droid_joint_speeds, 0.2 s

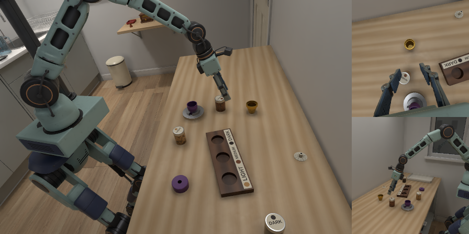R joints -44 44 -11 89 4 30 15, 566 352 117, 31 10 -95, 31 -95 0, 62. Torso joints 318. Base. Camera 726 -415 630, -38 69 -61, 92 33 -20

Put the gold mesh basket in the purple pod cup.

[0.34, 0.47, 0.14, -0.93, 0.03, 0.43, -0.24, 0.55, 0.000, 0.000, 0.000, 0.00]
